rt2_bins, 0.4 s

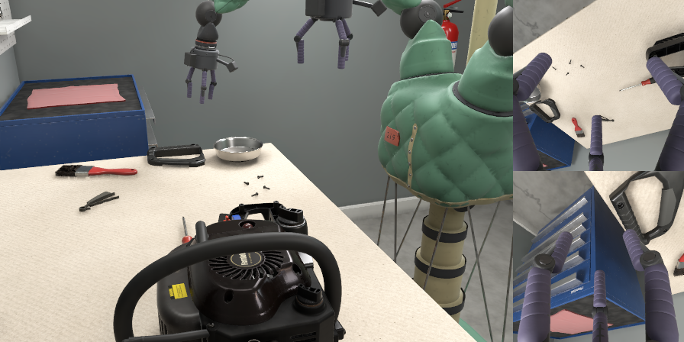R 646 -386 168, 14 -6 -99, 7 100 -5, 62. L 470 157 338, 0 0 -100, 0 100 0, 102. Camera 895 1092 504, -26 -89 -36, -96 28 -1

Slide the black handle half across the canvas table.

0 180 142 79 125 121 124 100 128 128 128 128 128 128 0
